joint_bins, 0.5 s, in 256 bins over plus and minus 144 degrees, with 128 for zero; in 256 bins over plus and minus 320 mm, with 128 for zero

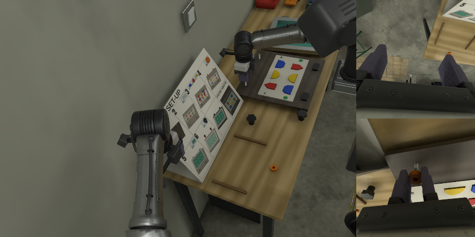R joints 66 60 -74 82 80 -83 20, 550 -459 83, 0 0 -100, 0 -100 0, 21. L joints 101 36 -83 99 101 -102 64, 521 160 341, 0 0 -100, 0 -100 0, 94. Torso joints 320. Base. Camera 169 467 1041, 43 -49 -75, -87 -46 -20

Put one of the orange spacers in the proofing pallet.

128 128 128 128 128 128 128 31 128 128 128 128 128 128 128 255 128 128 128 128
